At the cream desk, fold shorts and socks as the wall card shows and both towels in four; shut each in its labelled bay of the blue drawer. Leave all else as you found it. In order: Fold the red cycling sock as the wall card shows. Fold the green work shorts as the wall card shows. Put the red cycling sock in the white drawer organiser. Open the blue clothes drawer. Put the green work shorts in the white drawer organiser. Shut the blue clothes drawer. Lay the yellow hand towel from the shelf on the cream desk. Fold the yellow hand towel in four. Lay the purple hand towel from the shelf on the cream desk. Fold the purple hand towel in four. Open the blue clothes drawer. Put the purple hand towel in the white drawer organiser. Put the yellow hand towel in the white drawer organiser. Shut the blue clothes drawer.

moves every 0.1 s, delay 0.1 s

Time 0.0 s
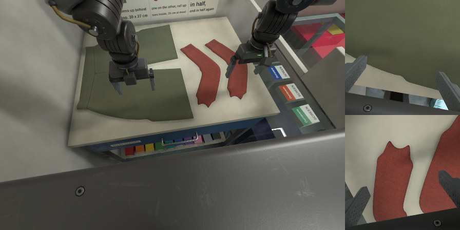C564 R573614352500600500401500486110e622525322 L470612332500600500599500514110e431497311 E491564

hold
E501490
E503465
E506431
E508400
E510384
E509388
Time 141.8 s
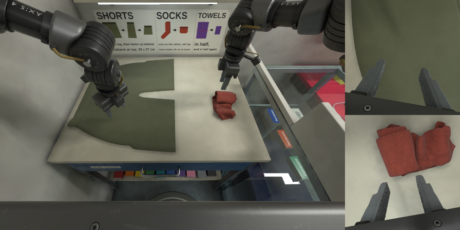C555 R564619377499600495491495401050e590530327 L446617341483598512559500580056e410513322 E500554

R516519508493498500500
R513520505493498500500
R509519503
R505518501
R502517498
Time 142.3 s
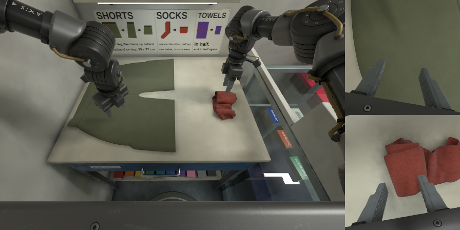C555 R570628379499599486493485401050e582539330 L446617341483598512559500580056e410513321 E500554

R500517497
R499517496
R498516497
R498510498
hold
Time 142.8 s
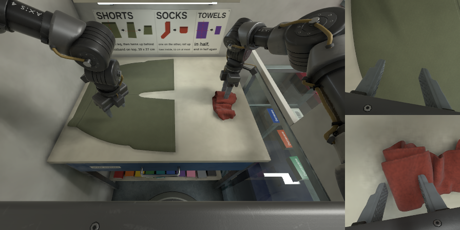C555 R569636378499599486493486401050e583543330 L446617341483598512559500580056e410513322 E500554

hold
hold
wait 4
R500502500
R500503500
R500504499
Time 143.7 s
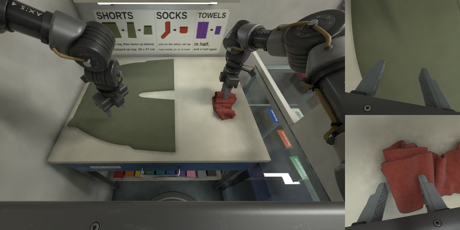C555 R569637378499599486493486401050e583544330 L446617341483598512559500580056e410513322 E500554

R500503499
R500503499
R500503500
hold
R500502500
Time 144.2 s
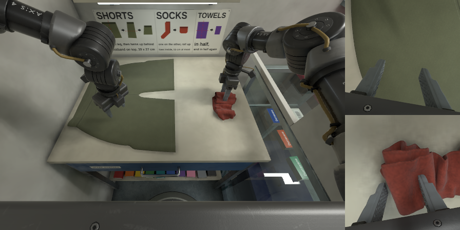C555 R569638377499599486493486401050e583545330 L446617341483598512559500580056e410513322 E500554

hold
R500502499
R500502499
hold
R500502500
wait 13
R500502500500500500460
R500502500500500500460
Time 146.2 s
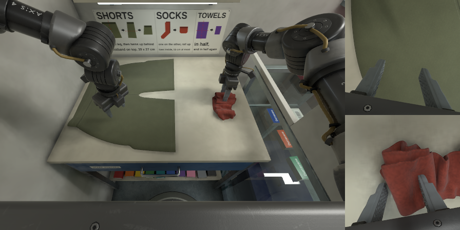C555 R569638377499599486493486401050e583545330 L446617341483598512559500580056e410513322 E500554

R500502499500500500460
R500502499500500500460
R501502500500500500490
R501503501500500500490
R500504501501500500495
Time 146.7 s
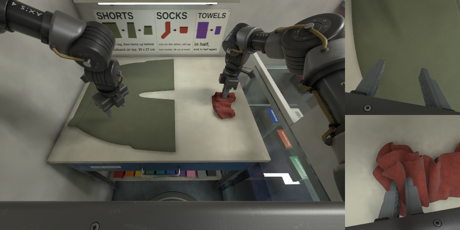C555 R569638377499599485493485401017e583545331 L446617341483598512559500580056e410513322 E500554

R500503500501500500491
hold
hold
R500503501500500500495
R500503501500500500495
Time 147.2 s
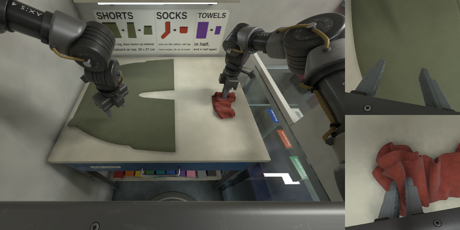C555 R569638377499599486493486401010e584545330 L446617341483598512559500580056e410513322 E500554

R500503500500500500495
hold
hold
hold
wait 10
R501497499505500500500
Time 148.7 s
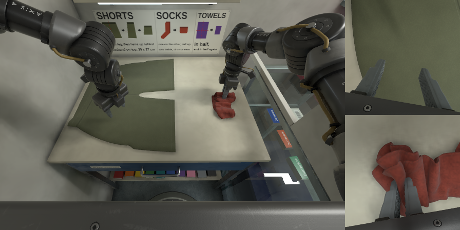C555 R569638377499599486493486401009e583545330 L446617341483598512559500580056e410513322 E500554

R501492498510500499500
R501488497514500500500
R500487497514500500500
R499485496514501500500
R499486495513501499500
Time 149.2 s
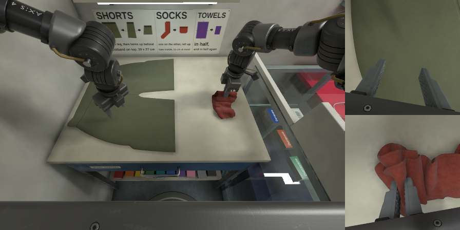C555 R569632375500600509492509401009e600538325 L446617341483598512559500580056e410513322 E500554

R499487495514500499500
R500489494514500499500
R500490493514500499500
R500491492514500499500
R499492492514500499500
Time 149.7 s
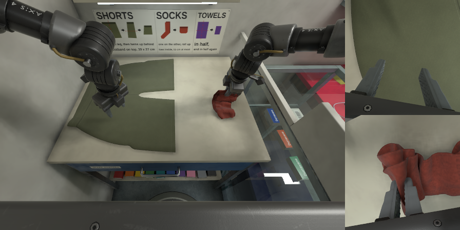C555 R569627372503595532493532406009e611534319 L446617341483598512559500580056e410513322 E500554

R499492492514500499500
R499492492514500500500e511496493
R500492492513500500500
R500495495508500500500
R500498498
